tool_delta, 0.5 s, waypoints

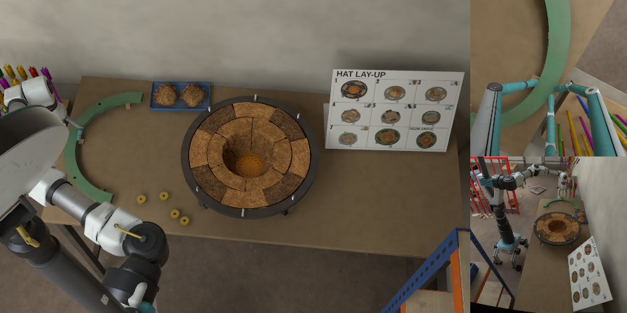R -628 1719 1009, 5 100 0, -98 5 17, 28, tips 0 -31 199, 9 12 196, -10 12 196. Base. Camera 1748, -2 88 47, 100 2 0

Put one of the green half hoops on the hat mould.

R500454443500500519485t500537488i496471493m504472493 B500500500
